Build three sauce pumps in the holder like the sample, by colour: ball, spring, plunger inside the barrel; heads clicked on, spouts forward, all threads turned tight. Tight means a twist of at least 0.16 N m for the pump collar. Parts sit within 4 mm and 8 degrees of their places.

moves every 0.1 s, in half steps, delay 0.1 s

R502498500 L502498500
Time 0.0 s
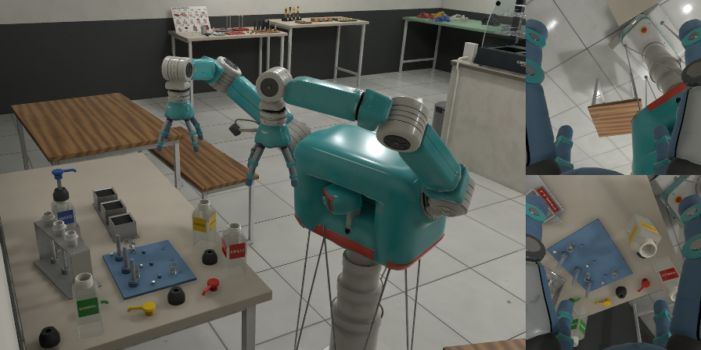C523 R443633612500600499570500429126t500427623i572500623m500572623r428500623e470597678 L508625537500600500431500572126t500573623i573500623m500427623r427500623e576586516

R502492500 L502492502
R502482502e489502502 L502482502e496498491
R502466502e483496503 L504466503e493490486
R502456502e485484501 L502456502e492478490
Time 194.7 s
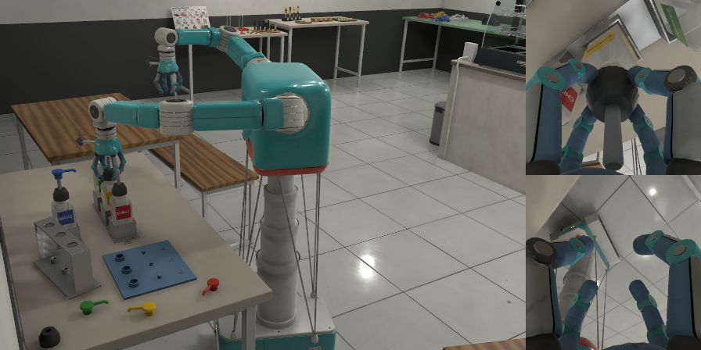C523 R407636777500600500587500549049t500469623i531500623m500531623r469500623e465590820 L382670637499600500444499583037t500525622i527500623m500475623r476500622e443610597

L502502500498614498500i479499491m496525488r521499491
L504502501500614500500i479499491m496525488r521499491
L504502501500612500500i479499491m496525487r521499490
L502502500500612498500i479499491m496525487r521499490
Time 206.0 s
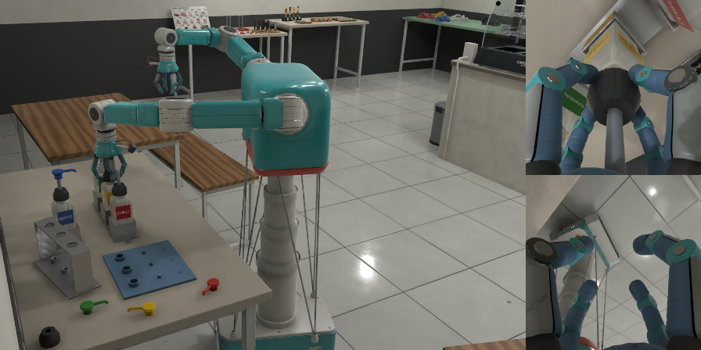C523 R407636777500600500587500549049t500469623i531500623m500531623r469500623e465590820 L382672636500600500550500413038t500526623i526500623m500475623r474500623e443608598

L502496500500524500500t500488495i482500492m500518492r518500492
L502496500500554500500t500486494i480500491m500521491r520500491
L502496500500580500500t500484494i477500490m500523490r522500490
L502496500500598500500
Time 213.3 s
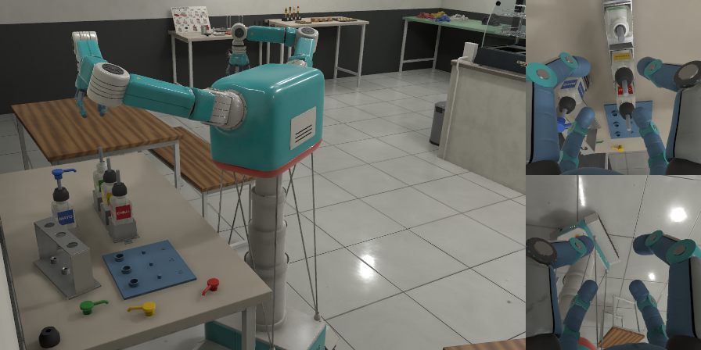C523 R480636825500600500598500482049t500469623i531500623m500531623r469500623e552590821 L366623659500600500542500591058t500536623i535500623m500464624r465500623e396587596

B508470441
B507468445
B506465448
B505463452
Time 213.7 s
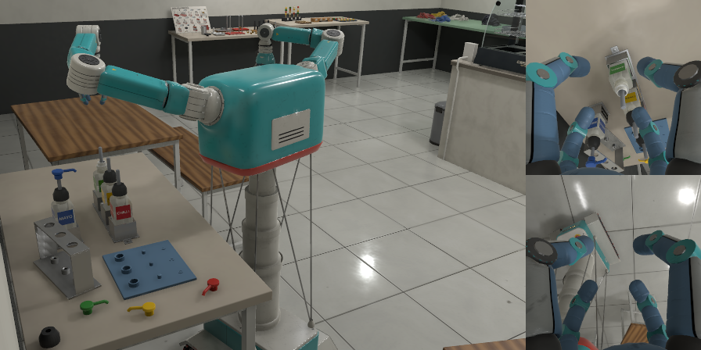C523 R508636829500600500591500459049t500469623i531500623m500531623r469500623e577590808 L359623695500600500562500578058t500536623i535500623m500464624r465500623e373587626

R500496500 L500498498 B505461457
B504459463
B503457468
B502455474
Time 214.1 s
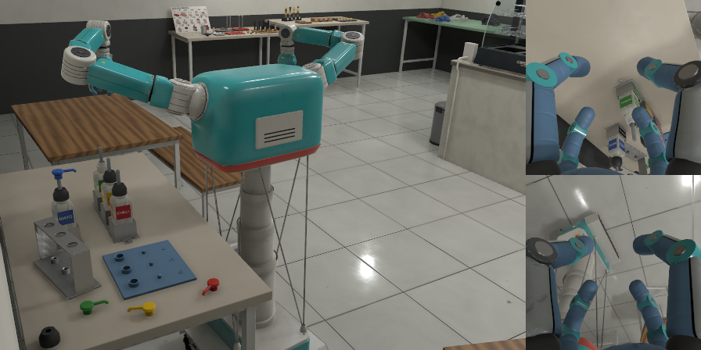C523 R528636828500600500583500445049t500469623i531500623m500531623r469500623e595590795 L359623722500600500575500567058t500536623i535500623m500464624r465500623e360587654

L500498498 B501453483
R498498500 B499451490
R498498500 B499450497
B498450493
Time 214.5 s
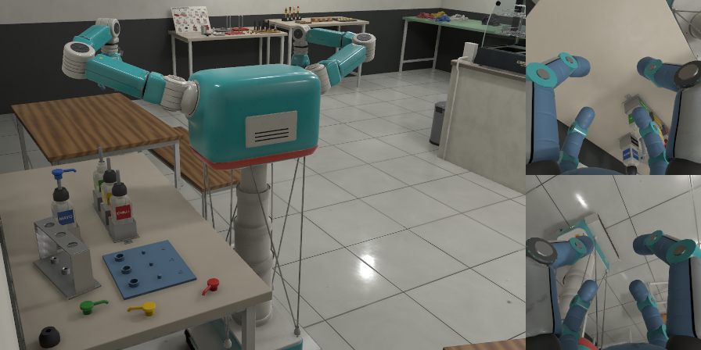C523 R542636827500600500576500435049t500469623i531500623m500531623r469500623e603590786 L361624741500600500582500557058t500536623i535500623m500464624r465500623e355587670

B498450494
B494450494
B487451492
B478452484
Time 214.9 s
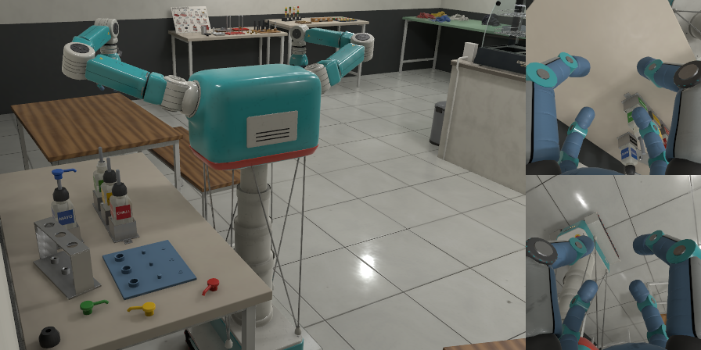C523 R540636827500600500577500437049t500469623i531500623m500531623r469500623e601590788 L360624737500600500581500559058t500536623i535500623m500464624r465500623e356587666

B468453483
B459454485
B451455486
B444456487
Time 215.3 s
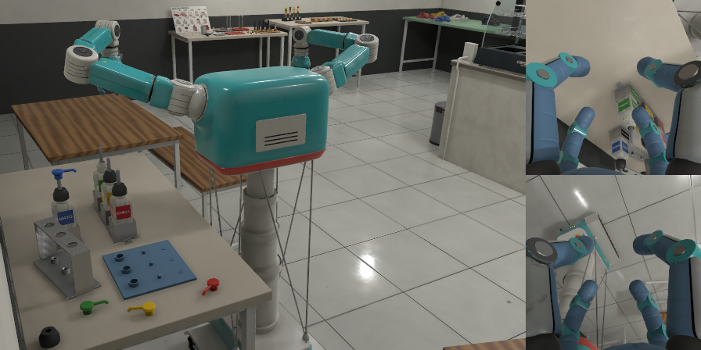C523 R544636816500600500579500438049t500469623i531500623m500531623r469500623e606590778 L367624723500600500580500561058t500536623i535500623m500464624r465500623e364587651

B439458488
B434459490
B431461490
B430462490
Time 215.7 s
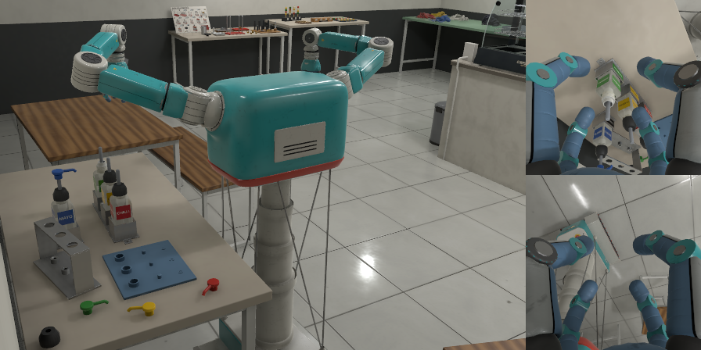C523 R553636795500600500580500441049t500469623i531500623m500531623r469500623e617590760 L379624697500600500578500563058t500536623i535500623m500464624r465500623e378587625

B431464490
B435466490
B439467490
B445468489
